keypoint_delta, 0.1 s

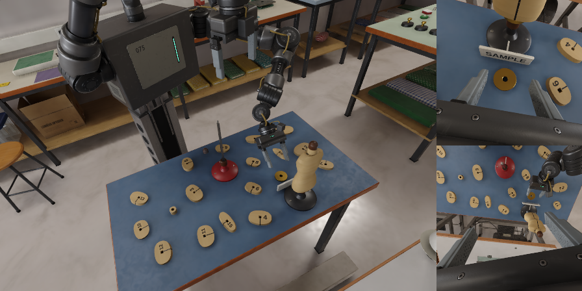R 17 276 565, 0 100 0, 71 0 70, 110. L 164 733 614, 27 72 -64, -92 0 -39, 68. Base. Camera 809, -8 71 70, 99 11 0

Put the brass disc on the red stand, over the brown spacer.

R500499501 L501516494507500500505498504
